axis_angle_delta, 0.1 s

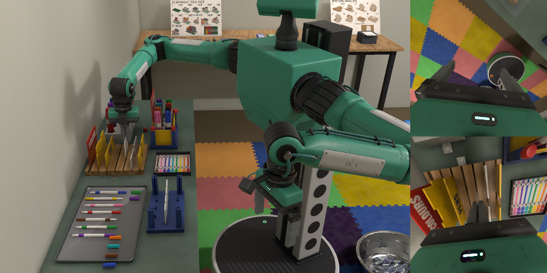R 555 -294 103, 0 -1 -100, -93 38 0, 3. L 436 515 251, 0 0 -100, 0 -100 0, 110. Base. Camera 880 1067 850, -39 -79 -48, -90 44 0

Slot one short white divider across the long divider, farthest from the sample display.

right position: 0.2 3.2 3.6; rotation: 0.00 0.00 1.00 6.9; gripper: 0.0
left position: 0.0 0.0 0.0
base: 0.0 0.0 0.0
